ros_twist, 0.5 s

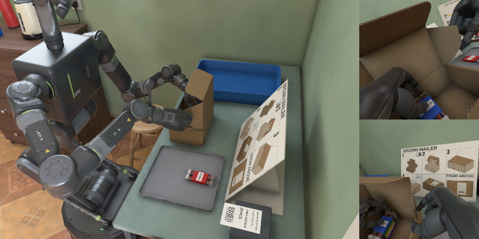R 507 4 943, 9 71 -70, 100 -6 6, 15, tips 15 25 124, 15 66 125, 7 43 74, -10 41 66, -21 39 59. L 524 157 866, 36 -36 -86, -85 25 -46, 15, tips 15 -26 124, 15 -68 125, 6 -44 74, -10 -40 66, -21 -39 60. Base. Camera 770 -780 1617, -26 73 -63, 95 30 -5

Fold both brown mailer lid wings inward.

right_twist: {linear: {x: 0.089, y: -0.048, z: 0.057}, angular: {x: -0.14, y: 0.52, z: 0.22}}
right_gripper: {position: 0.000}
right_thumb: {thumb_x: 0.008, thumb_y: 0.065, thumb_z: -0.024}
right_index: {index_x: 0.011, index_y: -0.060, index_z: -0.022}
right_middle: {middle_x: 0.000, middle_y: 0.000, middle_z: -0.005}
right_ring: {ring_x: 0.000, ring_y: 0.000, ring_z: -0.005}
right_little: {little_x: 0.003, little_y: 0.000, little_z: -0.005}
left_twist: {linear: {x: -0.070, y: 0.063, z: 0.101}, angular: {x: -0.11, y: 0.11, z: 0.04}}
left_gripper: {position: 0.025}
left_thumb: {thumb_x: 0.007, thumb_y: -0.028, thumb_z: -0.002}
left_index: {index_x: 0.000, index_y: 0.000, index_z: 0.000}
left_middle: {middle_x: 0.000, middle_y: 0.000, middle_z: 0.000}
left_ring: {ring_x: 0.000, ring_y: 0.000, ring_z: 0.000}
left_little: {little_x: 0.000, little_y: 0.000, little_z: 0.000}
cmd_vel: {linear: {x: 0.000, y: 0.000}, angular: {z: 0.000}}
